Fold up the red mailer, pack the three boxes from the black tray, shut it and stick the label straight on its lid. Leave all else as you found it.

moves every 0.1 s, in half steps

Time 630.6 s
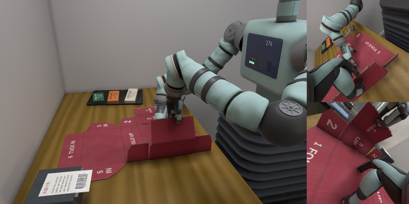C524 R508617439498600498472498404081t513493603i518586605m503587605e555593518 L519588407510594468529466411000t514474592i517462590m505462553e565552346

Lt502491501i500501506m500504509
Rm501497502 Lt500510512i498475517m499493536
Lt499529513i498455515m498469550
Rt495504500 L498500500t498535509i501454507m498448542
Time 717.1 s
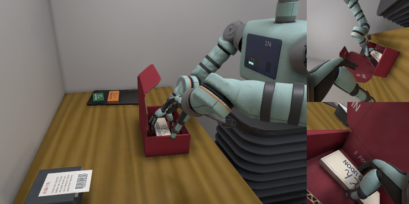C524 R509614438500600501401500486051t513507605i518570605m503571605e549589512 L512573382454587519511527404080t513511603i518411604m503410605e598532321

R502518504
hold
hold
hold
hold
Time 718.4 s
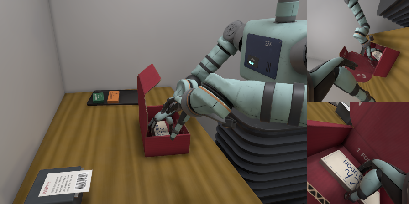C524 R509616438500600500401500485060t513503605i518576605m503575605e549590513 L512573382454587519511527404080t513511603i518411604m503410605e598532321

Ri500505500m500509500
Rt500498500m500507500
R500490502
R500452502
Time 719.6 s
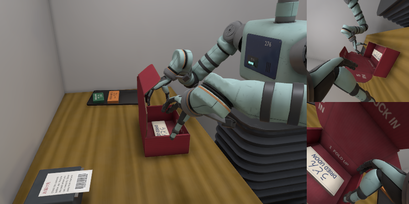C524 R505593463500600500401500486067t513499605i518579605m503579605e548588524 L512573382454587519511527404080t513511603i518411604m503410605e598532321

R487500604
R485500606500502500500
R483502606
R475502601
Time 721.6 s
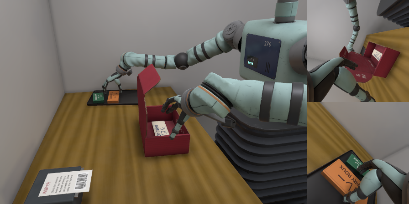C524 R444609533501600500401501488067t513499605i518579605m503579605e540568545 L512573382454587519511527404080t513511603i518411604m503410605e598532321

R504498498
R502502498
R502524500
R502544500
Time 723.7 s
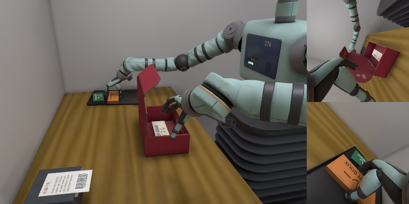C524 R444616533500600500401500488052t513506605i518570605m503571605e540570543 L512573382454587519511527404080t513511603i518411604m503410605e598532321

Rt500514499m500494499
hold
Ri499490499
hold
R504472500
R506430498
R524412489
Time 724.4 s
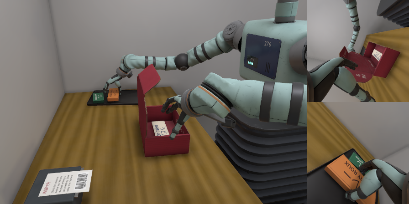C524 R444609532500600501401500488052t512506605i517570605m503571605e540568545 L512573382454587519511527404080t513511603i518411604m503410605e598532321

R557430474
R583452462498498500500
R593468457
R597476453500498498500
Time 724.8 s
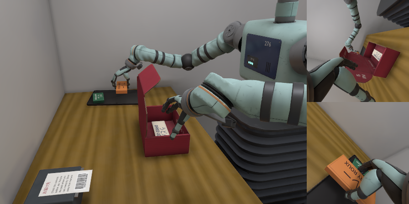C524 R460598525499600500401500488052t512506605i517570605m503571605e550572554 L512573382454587519511527404080t513511603i518411604m503410605e598532321

R597480453500498498500
R597482453
R597480453498498498500e539514519
R592482445498496498500e528514509
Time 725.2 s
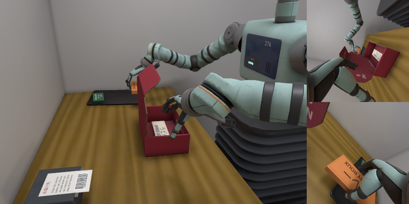C524 R480594515499600501401499487052t512506605i517570605m503571605e560575560 L512573382454587519511527404080t513511603i518411604m503410605e598532321

R584484432e510512496
R566488418e489512478
R547492405e467516457
R533494397e456520441
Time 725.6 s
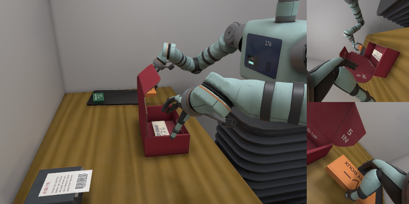C524 R495592498500600501401500486052t512506605i517570605m503571605e559578556 L512573382454587519511527404080t513511603i518411604m503410605e598532321

R527496395
R527494395
R527494397
R527494397
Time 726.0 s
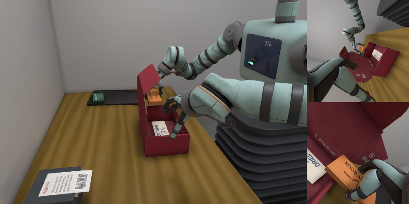C524 R500592475500600501401500486052t512506605i517570605m503571605e549582539 L512573382454587519511527404080t513511603i518411604m503410605e598532321

R525494397
R525496397
R525496397
R525508405
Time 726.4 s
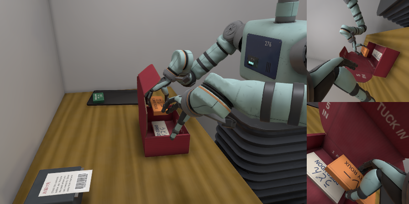C524 R505592451500600501401500486052t512506605i517570605m503571605e544584518 L512573382454587519511527404080t513511603i518411604m503410605e598532321

R522530417
R516556442
R509582476
R504580500e503502528
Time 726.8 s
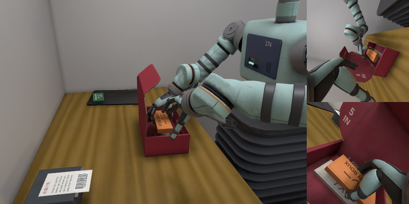C524 R508604438500600501401500486052t512506605i517570605m503571605e545586510 L512573382454587519511527404080t513511603i518411604m503410605e598532321

R502554508
R500528506
hold
R502500502
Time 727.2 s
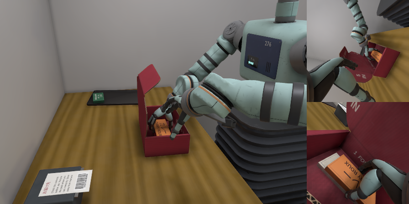C524 R508612438500600500401500485052t512506605i517570605m503570605e545586513 L512573382454587519511527404080t513511603i518411604m503410605e598532321

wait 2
Rt501507500i500495500m500498500
Rt501500500i500499500m500499500
Rt500499500i500501500m500501500
Rt500499500i500502500m500502500
Rt500498500i500502500m500503500
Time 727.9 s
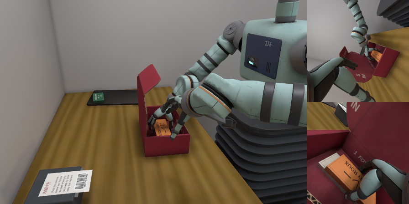C524 R508612438500600500401500485056t513504605i518572605m503572605e545586513 L512573382454587519511527404080t513511603i518411604m503410605e598532321

Rt500498500i500503500m500503500
Rt500494500i500508500m500507500
Rt500495500i500507500
Rt500497500
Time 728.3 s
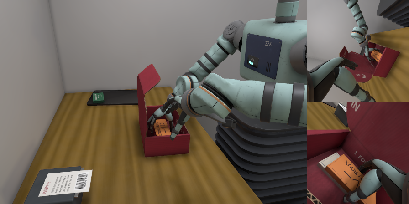C524 R508612438500600500401500485068t512498605i518579605m503579605e545586513 L512573382454587519511527404080t513511603i518411604m503410605e598532321

hold
R502472502502500500500
R502426502506498500500
R500404512508496502500e489490472
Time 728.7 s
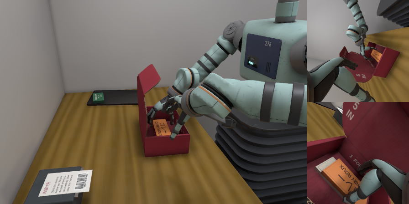C524 R508602439500600503401501484069t512498605i518580605m503579605e545586511 L512573382454587519511527404080t513511603i518411604m503410605e598532321

R497412534510498502500e490492486
R492438564510498502500
R487472592510498502500
R487494608508498502500
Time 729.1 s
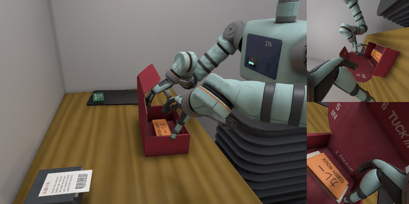C524 R506592454498600509402500483069t512498605i518580605m503580605e544586515 L512573382454587519511527404080t513511603i518411604m503410605e598532321

R487502612508498502500
R487502612510498502500
R485500610510498500500e517476601
R483500608510498500500
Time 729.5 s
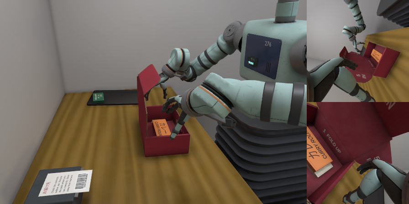C524 R502593478497599516402500481069t512498605i518580605m503580605e548583537 L512573382454587519511527404080t513511603i518411604m503410605e598532321

R477500607510498502500
R459500597510498502500
R436498578510498502500
R416496564510498502500
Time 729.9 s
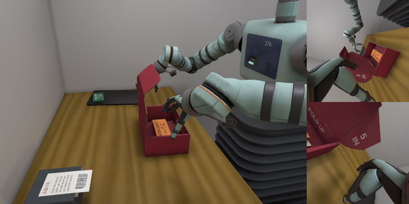C524 R491593498495597523402500479069t512499605i518580605m503580605e552576553 L512573382454587519511527404080t513511603i518411604m503410605e598532321

R407496551508498502500
R403494545508498502500
R403494545508498504500
R401494547510498504500
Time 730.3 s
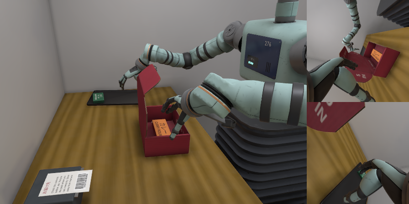C524 R469593509494596529403501477069t512499605i518580605m503580605e547569553 L512573382454587519511527404080t513511603i518411604m503410605e598532321

R403494545510498504500
R403496543508496504500
R403496543508496504500
R401494545508498504500
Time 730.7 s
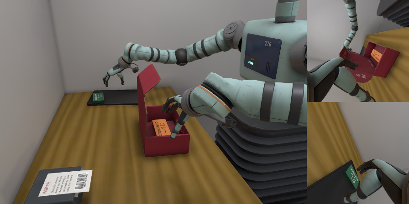C524 R447592519492594534403501475069t512499605i518580605m503580605e538563547 L512573382454587519511527404080t513511603i518411604m503410605e598532321

R403494543508498502500
R407494539508498502500
R417496534508498504500
R427496530508496504500
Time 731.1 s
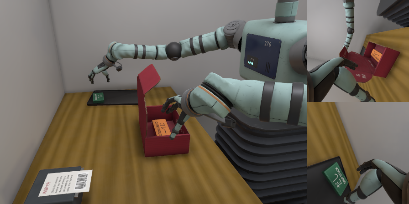C524 R427592529491592539403501474069t512499605i518580605m503580605e527553534 L512573382454587519511527404080t513511603i518411604m503410605e598532321

R457494519506498504500
hold
hold
hold
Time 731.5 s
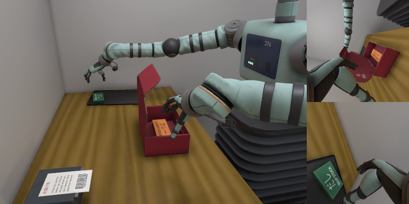C524 R423591530489591541404500474069t512499605i518580605m503580605e523547526 L512573382454587519511527404080t513511603i518411604m503410605e598532321

R504498500
hold
R504502498 L500502500e496518502
R504516498e496522494 L500516500e496552502
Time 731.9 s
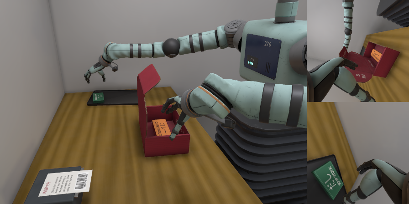C524 R423592530489591541404500474069t512499605i518580605m503580605e523547526 L512574382454587519511527404080t513511603i518411604m503410605e598534321

R504534498500500498500e494546496 L502534500500498498500e498580502
R502548500e494564500 L500546500e496592502
R500550500e496570504 L500550500e496590502
R502542502e498568508 L500542500e496576502
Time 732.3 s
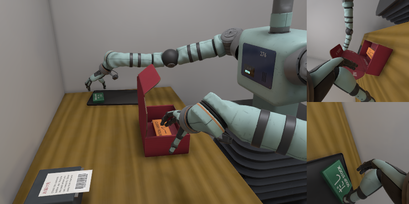C524 R423604530490591541404502474069t512499605i518580605m503580605e522560527 L511585382455587519512527404080t513511603i518411604m503410605e598552321

R504536502e498564510 L504536502e494566500
R506532502e496564508 L504534502e494566500
R506524500e496564506 L504526502e494562500
R504506500500500502500e496548504 L504510500500500502500e494548500
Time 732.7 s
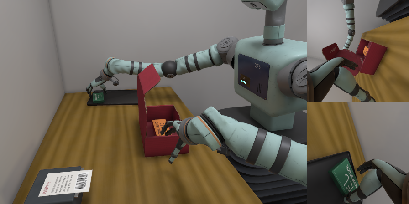C524 R423611530490591541404501474069t512499605i518580605m503580605e522575529 L512592382455587518512526404080t513511603i518411604m503410605e597566321

R502494500e496520500 L504498500e496526500
Re496500494
L504496502
hold
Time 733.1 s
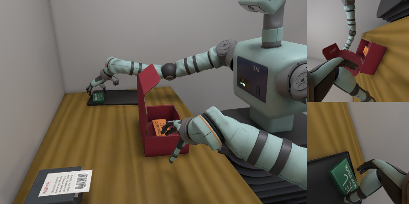C524 R423610530489591541404500474069t512499605i518580605m503580605e522578530 L512591382454587518512526404080t513511603i518411604m503410605e597569320

hold
R502514502
R502534504500498502500
R504532504
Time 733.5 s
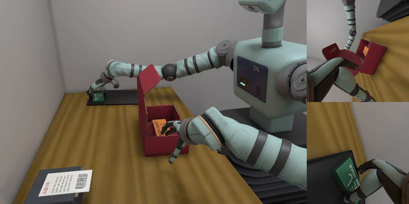C524 R423615531488591541404500473068t512499605i518580605m503580605e522579530 L512591382454587519512527404080t513511603i518411604m503410605e597569321

R504514504
R504502502
hold
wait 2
Rt500502500i501496500m500496500
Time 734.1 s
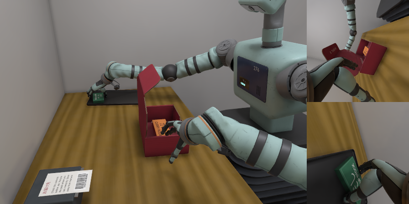C524 R423616531488591541404500473068t512499605i517580605m503580605e523580530 L512591382454587519512527404080t513511603i518411604m503410605e597569321

Rt500504500i501495500m500495500
Ri500494500m500495500
Rt500504500i500494500m500495500
Rt500504499i500494500m500495500
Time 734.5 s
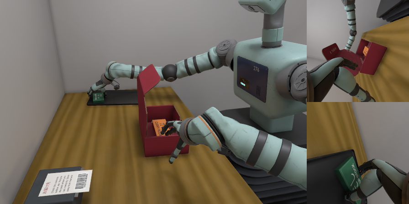C524 R423616531488591541404499473059t513503605i517575605m503573605e523580530 L512591382454587519512527404080t513511603i518411604m503410605e597569321

Rt500504499i501494500m500495500
Rt500501500i501494500m500498500
Rt500499500i501494500m500501500
Ri500494500m500501500
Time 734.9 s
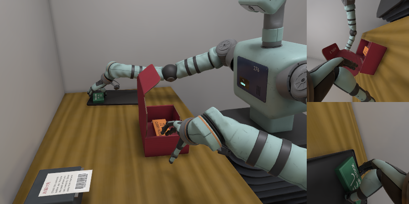C524 R423616531488591541404499473056t513503604i517572605m503572605e523580530 L512591382454587519512527404080t513511603i518411604m503410605e597569321

Ri500494500
Rt500507500i500497500m500498500
Rt500513500i500495500m500496500
Rt501518500i500491500m500495500
Rt501515500
Rt501515499i500489499m500494499
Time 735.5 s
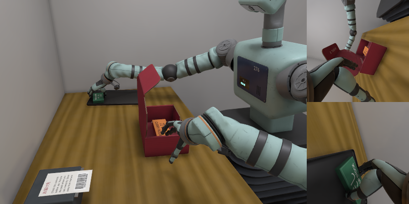C524 R423616531488591541404499473052t513507605i517571605m503571605e523580530 L512591382454587519512527404080t513511603i518411604m503410605e597569321

Rt500514499i500488499
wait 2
R504498502 L502494502
R504484502e498480488 L502482502e498498506
R502464502e499456482 L504466502500500502500e500488510
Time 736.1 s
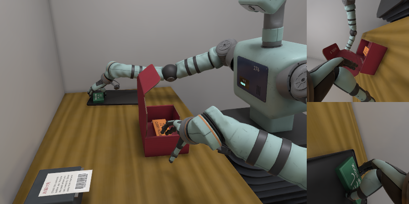C524 R423615531488591541404500473052t513506605i517570605m503571605e523579530 L512590382454587519511527404080t513511603i518411604m503410605e597568321

R504446500e499440478 L506452500e500474512
R506442498e501438478 L506446500e496468512
R504450498e499438480 L502452500e496470512
R502462498e499440480 L500462500e496472512
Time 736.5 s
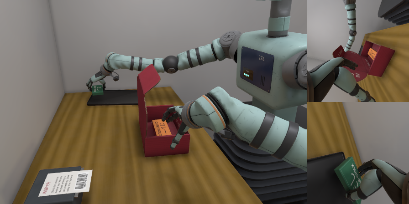C524 R423603531488591541404499473052t513506605i517570605m503571605e523567526 L512579382453586519511527404080t513511603i518411604m503410605e598561323

R502468500e499440480 L500466500e498474512
R502466500e499436478 L500466500e498474512
R504474500e497432474 L502474500e498476512
Re495444474 Le500488510
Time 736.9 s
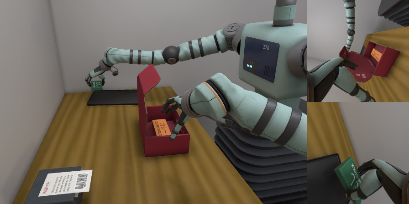C524 R422597531488591541404500473052t513506605i517570605m503571605e523553522 L512573382454587519511527404080t513511603i518411604m503410605e598556325

R506496500 L502498502500500498500
hold
hold
hold
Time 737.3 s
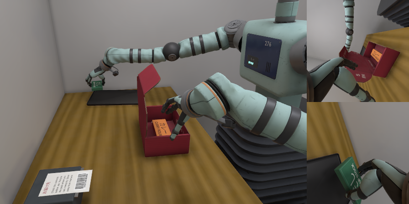C524 R423598531488591541404500473052t513506605i517570605m503571605e523551520 L512573382455587519512527404080t513511603i518411604m503410605e598555325

R528494493500492500500
R556492484500484500500
R567490482500482500500
R577492478498478500500
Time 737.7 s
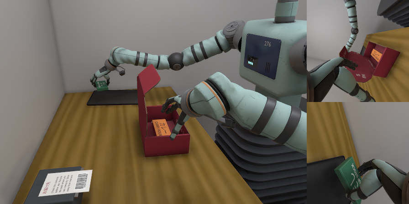C524 R431597528485590540407500464052t513506605i517570605m503571605e531566528 L512573382454587519512527404080t513511603i518411604m503410605e598555325

R593492473498470500500
R603490469500466500500
R607490467500466498500
R609492465500466498500
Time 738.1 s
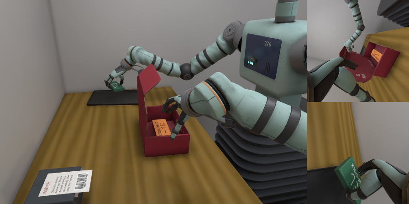C524 R452595521475590535418499443052t513506605i517570605m503571605e546581536 L512573382454587519512527404080t513511603i518411604m503410605e598555325

R607492465500466498500
R607490467500466498500
R607490467498466498500
R605492465498464498500
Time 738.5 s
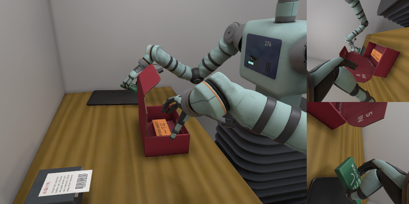C524 R475594513467590528435499424052t513506605i517570605m503571605e561589544 L512573382454587519512527404080t513511603i518411604m503410605e598555325

R605492465500464498500
R597492453500464498500e543510519
R584494434498466496500e524510503
R562496416498468496500e500508488
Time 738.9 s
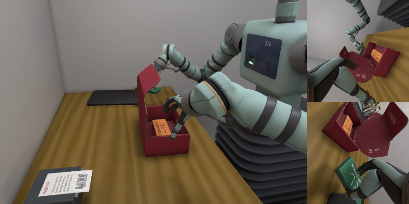C524 R495592502461590519457500410052t513506605i517570605m503571605e571591548 L512573382454587519512527404080t513511603i518411604m503410605e598555325

R541496403500468498500e479506473
R527496395500470500500e465506459
R523494393498472500500e461506453
R525494395498472498500e459504447
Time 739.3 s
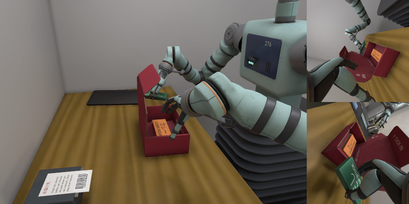C524 R501592480458590510477500403052t513506605i517570605m503571605e565593540 L512573382454587519512527404080t513511603i518411604m503410605e598555325

R525494395498472498500e462502443
R523494395498472500500e464500439
R523496395500470500500e464498435
R521500397500470500500e468498433
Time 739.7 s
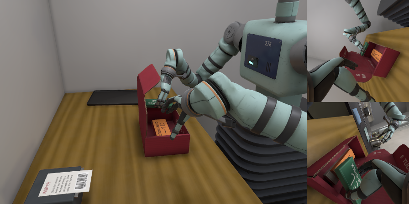C524 R506592456458591501498501400052t513506605i517570605m503571605e557593527 L512573382454587519512527404080t513511603i518411604m503410605e598555325

R519504398498470500500e474498433
R510528418498478500500e495506446
R497566454498490500500e525518471
R492574484e534522489
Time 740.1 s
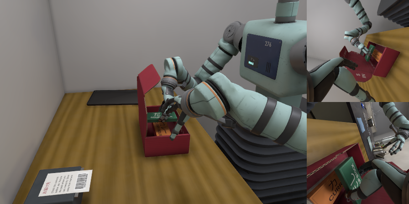C524 R507600438458591495514501401052t513506605i517570605m503571605e556594516 L512573382454587519512527404080t513511603i518411604m503410605e598555325

R498554498
R502528502
R502508502
hold
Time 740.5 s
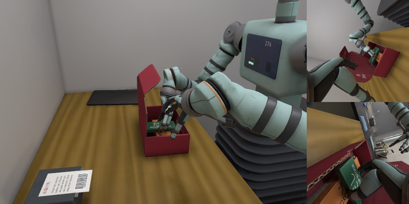C524 R507607438458591494514500401052t513506605i517570605m503570605e559596516 L512573382454587519512527404080t513511603i518411604m503410605e598555325

R500502502
hold
Rt501508500i500495500m500498500
Rt500501500i500501500m500501500
Rt500499500
Rt500499500i500502500m500502500
Rt500499500i500502500m500502500
Rt500498500i500503500m500503500
Rt500492500i501512500m500509500
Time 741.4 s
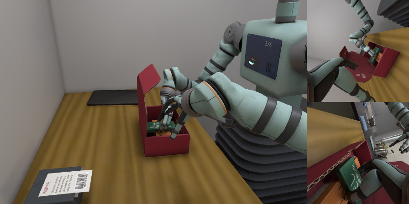C524 R507607438458591494514499401057t512503604i516572605m503573605e560596516 L512573382454587519512527404080t513511603i518411604m503410605e598555325

Rt500491500i502514500m500509500
Rt500495500i502514500
Rt501500500i503509499
R504474504t500502500
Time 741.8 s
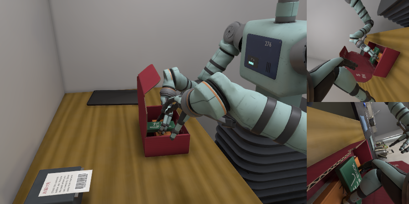C524 R507608438458591494514500401076t512496605i517587605m503582605e560596516 L512573382454587519512527404080t513511603i518411604m503410605e598555325

R506428504i502501500
R505408524498498500500i500496501e462474511
R498426562492498500500i499494501e481482541
R493450592488498498500e504490568
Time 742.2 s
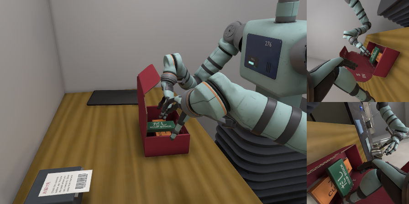C524 R507592444458590491515497401074t512497605i519585605m503582605e554592520 L512573382454587519512527404080t513511603i518411604m503410605e598555325

R491468610486498498500e520494581 L502496504
R487474614486498500500e528492583
R483472612486500500500e526488579
R477464607486500498500e518480571
